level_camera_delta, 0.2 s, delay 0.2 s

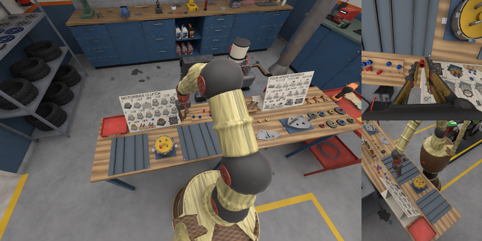R 17 789 560, 0 100 1, -95 1 -32, 16. Base. Camera 926, 0 83 56, 100 0 0

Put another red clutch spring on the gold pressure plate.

R426481425499500501492 B500500500
